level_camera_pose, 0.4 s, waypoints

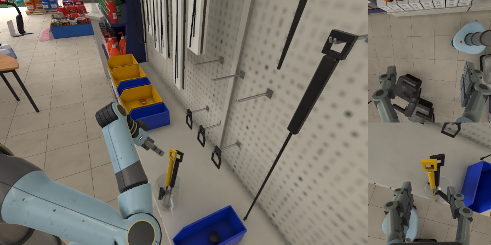R -96 553 482, 46 86 22, 68 -18 -71, 62. L -865 333 616, 13 95 27, 37 21 -91, 104. Camera 854, 1 66 76, 100 -2 0
R476638370546586522568482429062 L284583404513595527537521409104

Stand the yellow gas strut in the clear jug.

R476633371545586524570483431062
